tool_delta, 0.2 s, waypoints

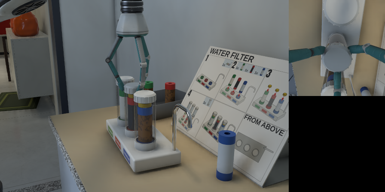R -32 227 836, 0 100 0, 100 0 -10, 48, tips 0 -30 198, 26 15 199, -26 16 199. Base. Camera 409, 0 29 96, 100 1 0

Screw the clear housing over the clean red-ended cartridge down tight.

R499499499500500529486t500531490i461478483m538477484 B500500500
